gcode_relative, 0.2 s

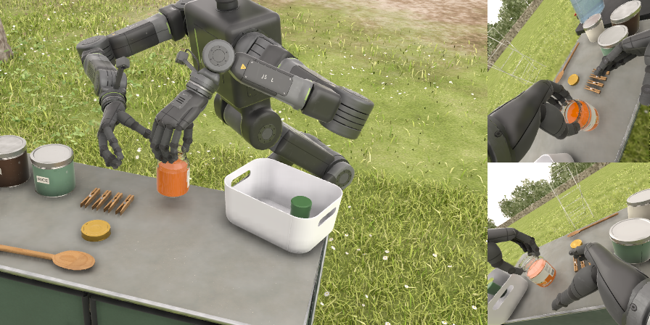R 452 299 99, -40 80 -44, 90 44 -3, 96, tips 15 -12 123, 21 106 124, 4 106 125, -13 107 122, -28 104 102. L 411 413 137, 0 0 -100, -98 -20 0, 47, tips 15 -14 124, 22 -77 126, 3 -76 126, -12 -70 122, -28 -71 109. Camera 862 1426 732, -46 -74 -49, -86 50 6

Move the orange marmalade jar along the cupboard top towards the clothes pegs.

T1 G91 G1 X-6.8 Y21.8 Z-11.0 A4.2 B1.1 C1.5 S96.0
T2 G91 G1 X0.3 Y-14.6 Z-19.1 A0.0 B0.0 C0.0 S32.4
